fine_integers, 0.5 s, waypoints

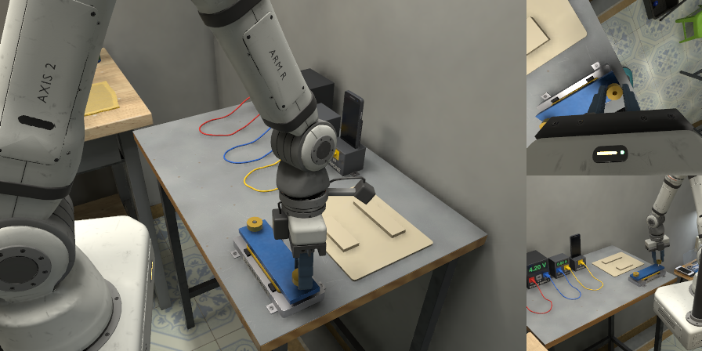R 414 41 69, 0 -15 -99, -7 -99 15, 30. Camera 288 -419 598, 11 81 -58, 99 -15 -2
41415,4148,6872,29878,-1104,33,2966

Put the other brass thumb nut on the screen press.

41426,4168,5844,29880,-1093,39,2125
